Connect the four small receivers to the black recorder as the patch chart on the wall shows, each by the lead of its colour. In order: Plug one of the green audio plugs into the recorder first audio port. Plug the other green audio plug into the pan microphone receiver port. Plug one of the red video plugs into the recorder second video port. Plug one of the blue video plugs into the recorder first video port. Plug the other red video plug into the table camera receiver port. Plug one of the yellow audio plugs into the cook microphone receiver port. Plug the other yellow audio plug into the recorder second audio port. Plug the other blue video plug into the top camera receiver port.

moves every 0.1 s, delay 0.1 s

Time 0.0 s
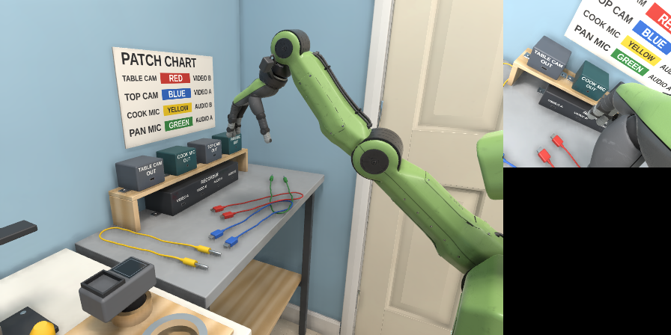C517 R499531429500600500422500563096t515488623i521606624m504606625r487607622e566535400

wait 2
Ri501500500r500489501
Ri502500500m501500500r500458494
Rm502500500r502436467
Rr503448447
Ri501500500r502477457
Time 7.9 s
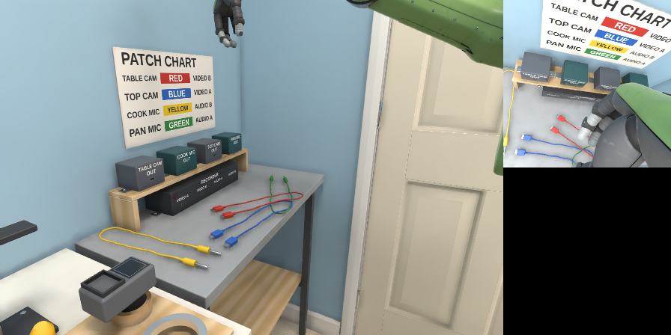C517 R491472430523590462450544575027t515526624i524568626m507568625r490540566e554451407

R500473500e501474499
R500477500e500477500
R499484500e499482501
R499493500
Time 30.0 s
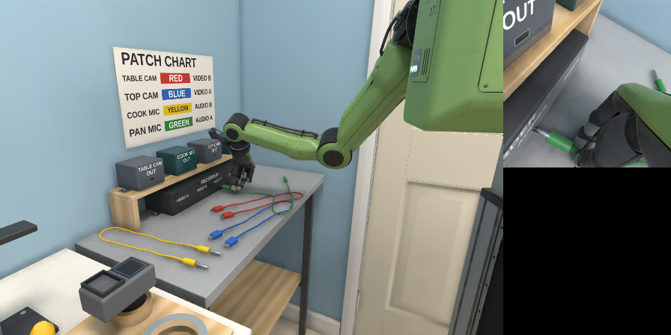C517 R487584482476596484545526585001t514536626i524554626m507552627r490540566e557543446

R496500502500500501500t502517495i499492497m499494496r500500497
R494500503t502521493i498490497m499493495
R492499504r500500497
R489498506499500501500r500500497
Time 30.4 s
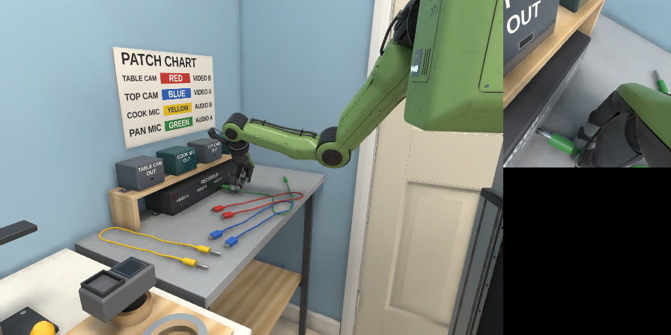C517 R486584483476596483545526585000t514538625i524552626m507551626r490540563e556542446

R486499507
R486500506r500500497
R484499508499499502500r500501497
R484500509
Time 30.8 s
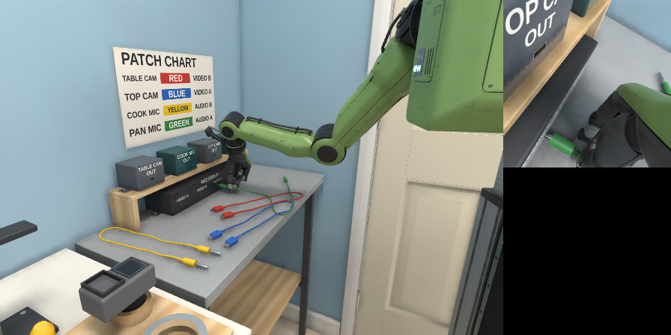C517 R482584485476595482545528585000t513538625i524551626m507549625r490541559e551540447

R488500506r500501497
hold
Rr500501498
hold
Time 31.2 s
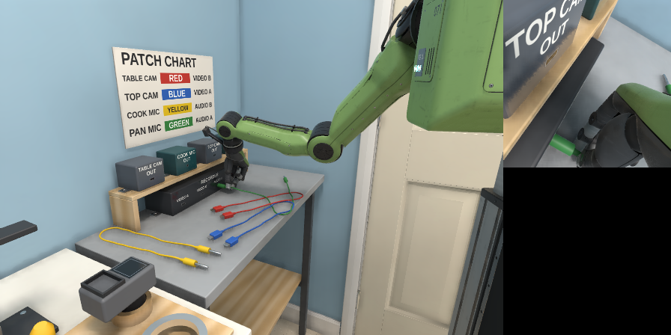C517 R481584485476595481545528585000t512539625i524551626m506549624r490542557e550539447

hold
R490499505
R489500505
R488500506
R487499506
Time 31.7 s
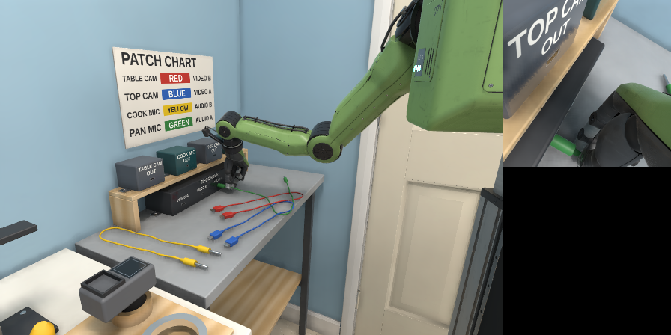C517 R481584485476595481545528584000t512539625i524551626m506549624r490542556e550539447

R487499506501500503500
hold
hold
R495499502501500502500t505516494i499494497m499497498
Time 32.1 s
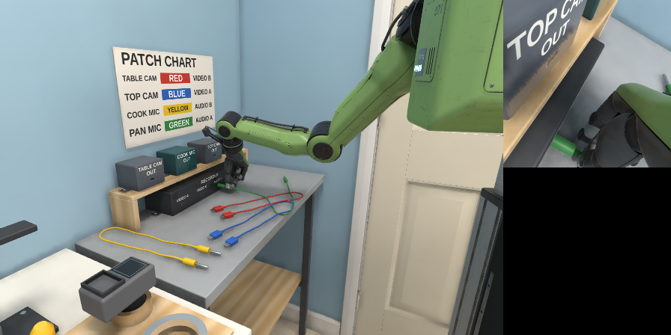C517 R481584485476595481546528584000t512539625i523551626m506549624r490542556e550539447

R501499498502500502500t504505497i500503499m500506500r500499504
R501500499t503491499i501512500m500515501r500498508
R501499500t503486500i501514500m500518501r500499507
R502495499t503485501i501514500m500515501r500499506
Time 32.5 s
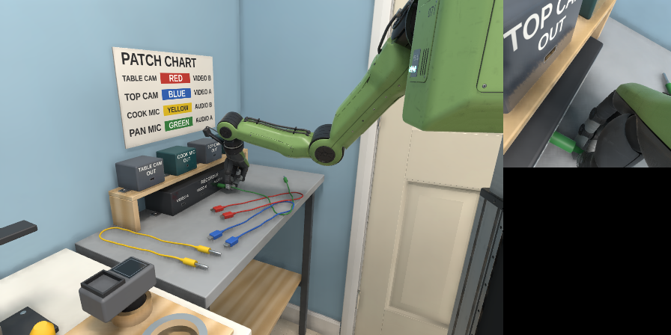C517 R481584485474595483545528585014t515533624i524561626m506562625r490541563e552541447

R505491498501500499500t501492500i499507499m500507500
R508486497t500498500i499502500m500502500
R508484495501500499500m500499500r500500501
R505489496
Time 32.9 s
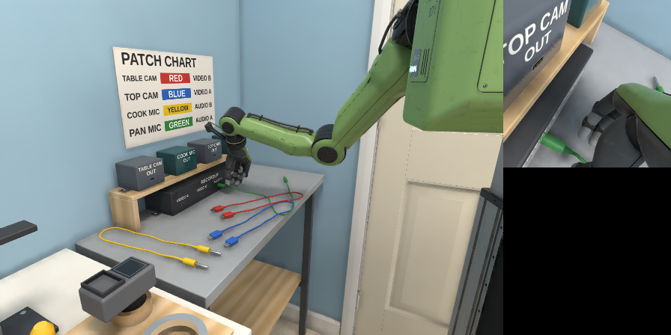C517 R484579484475596484545526585028t515525624i524568625m506569625r490540566e554541447

hold
hold
hold
hold
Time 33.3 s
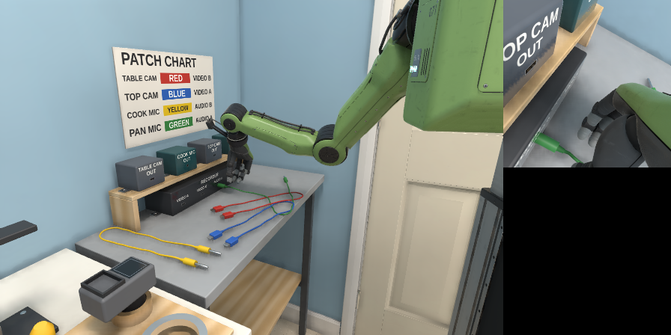C517 R485578483476596484546525585027t515526624i524568626m506568625r490540566e555541448

R500495499e499495500
R500487500e500487500
R500479500500500500500e499480500
R500475500e499478501
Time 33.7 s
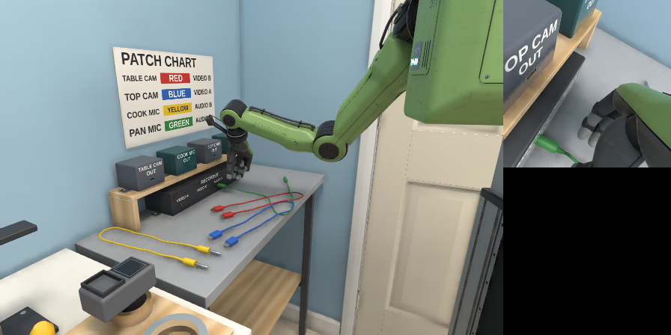C517 R485572483476596484546525585027t515526624i524568626m506568625r490540566e555536448

R500474500e499478501
R500477500e500479501
R500482500e500480500
R500489500e501484499
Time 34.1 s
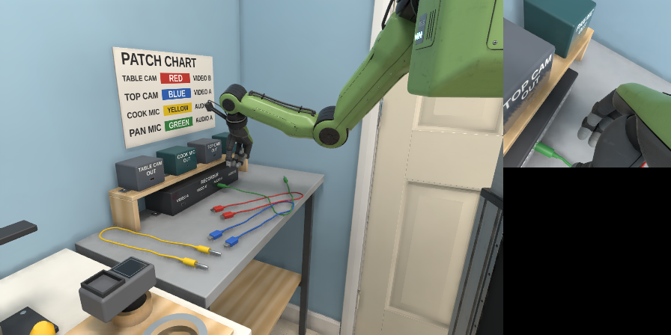C517 R485562483476596484546525585027t515526624i524568626m506568625r490540566e554527448

hold
hold
hold
hold
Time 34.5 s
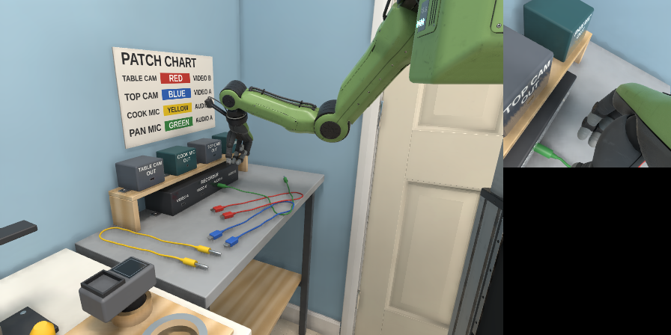C517 R485562483476596484546526585027t515526624i524568626m506568625r490540566e555525448

hold
B500500495
B500500482
R501500500 B500500466
B500500460
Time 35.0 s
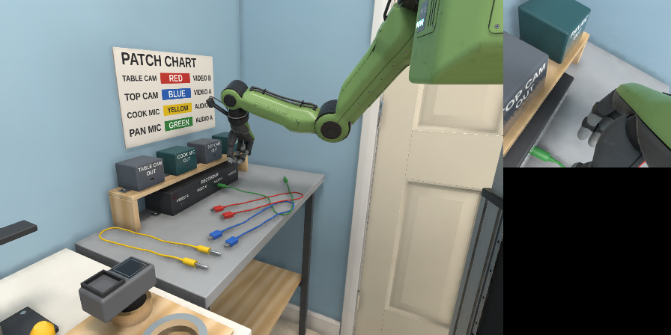C517 R489561487475596485549525584027t515526624i524568626m506568625r490540566e559525450

B500500468
hold
hold
hold
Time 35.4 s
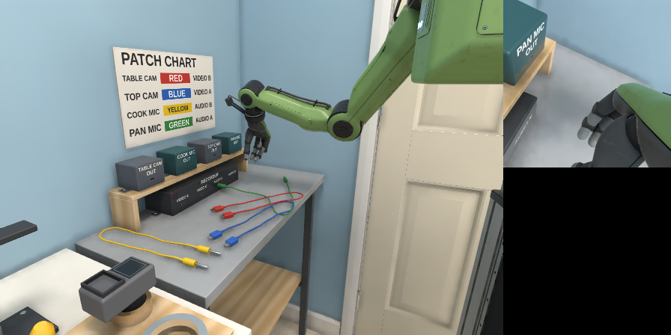C517 R500561495474596487555526580027t515526624i524568626m506568625r490540566e565525452

hold
hold
hold
hold
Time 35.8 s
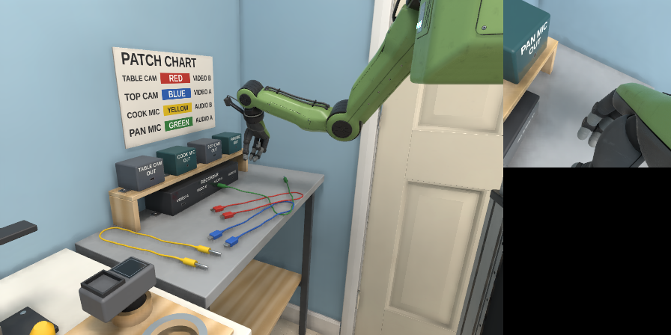C517 R499561494474596487554525580027t515526624i524568626m506568625r490540566e564525452

R500501501500501500500
R505506506499507498500
R511511512497514495500
R514512515497517494500
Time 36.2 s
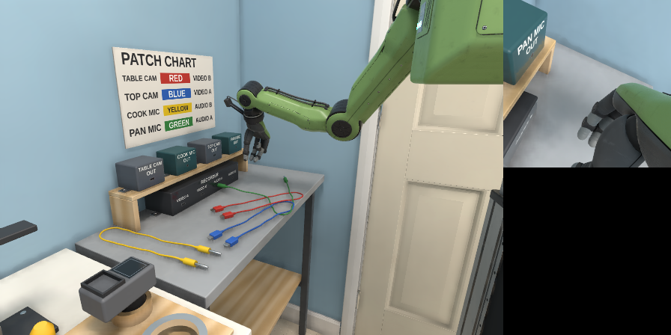C517 R500563495475596487558525577027t515526624i524568626m506568625r490540566e564525452

R515512514498517494500
R516511512498517494500
R517510511498517493500
R519509510498516493500
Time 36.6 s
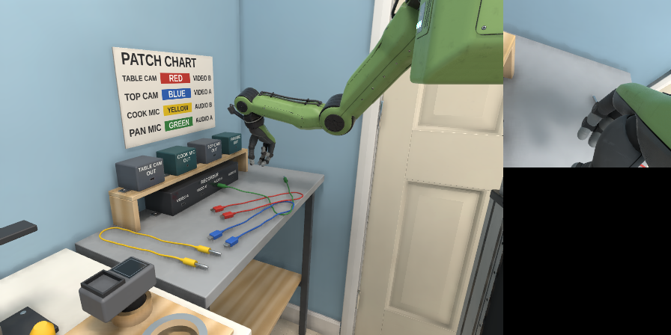C517 R506568501481597489578522559027t515526624i524568626m506568625r490540566e560521455

R519509509499516493500
R519508507499517493500
R520507506499517493500
R521506504499516492500
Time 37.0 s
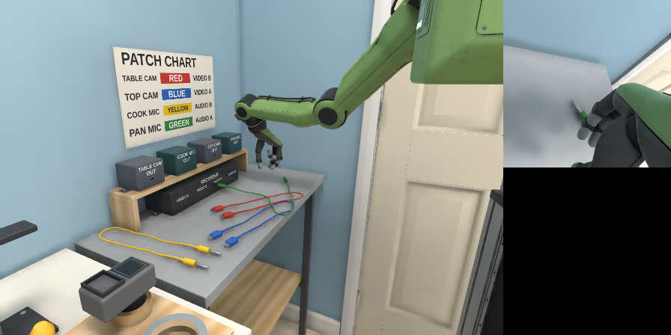C517 R515573506489599491593513533027t515526624i524568626m506568625r490540566e555516458

R522505503499516492500
R521504502500516492500
R522504500500516491500
R522502498499515491500
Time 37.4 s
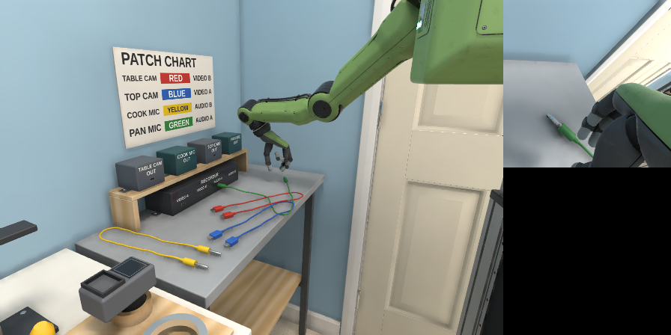C517 R525575507499600491600502509027t515526624i524568626m506568625r490540566e553512460

R521501497499514491500
R513500498500509495500
R505500499500503498500
hold
